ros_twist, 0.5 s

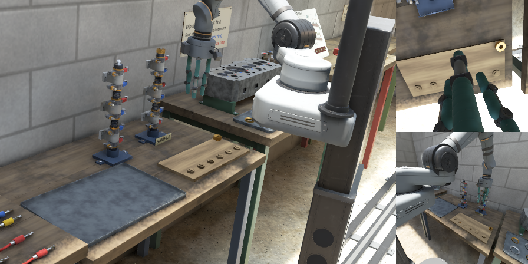R 486 -272 222, 1 1 -100, 32 -95 0, 46. Base. Camera -172 1478 812, 31 -87 -37, -92 -38 12

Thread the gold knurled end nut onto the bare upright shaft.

twist: {linear: {x: -0.111, y: -0.170, z: -0.126}, angular: {x: -0.02, y: 0.00, z: 0.00}}
gripper: {position: 0.046}
cmd_vel: {linear: {x: 0.000, y: 0.000}, angular: {z: 0.000}}
